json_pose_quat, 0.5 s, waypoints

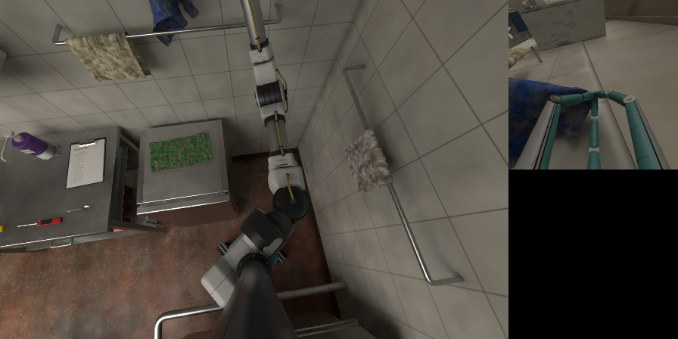R 792 -411 914, 87 48 11, 26 -64 72, 0, tips 0 -3 201, 5 3 201, -5 6 201. Base. Camera 16 -51 1174, 25 -25 -93, -71 -70 0
{"arm": {"position": [0.792, -0.411, 0.914], "rotation": [0.114, 0.530, 0.408, 0.735], "gripper": 0.000, "thumb": [0.000, -0.003, 0.201], "index": [0.005, 0.003, 0.201], "middle": [-0.005, 0.006, 0.201]}, "base": [0.000, 0.000, 0.000]}

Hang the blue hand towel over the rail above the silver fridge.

{"arm": {"position": [0.700, -0.368, 0.732], "rotation": [0.122, 0.548, 0.445, 0.698], "gripper": 0.014, "thumb": [0.000, 0.012, 0.194], "index": [-0.012, -0.007, 0.193], "middle": [0.013, -0.007, 0.193]}}
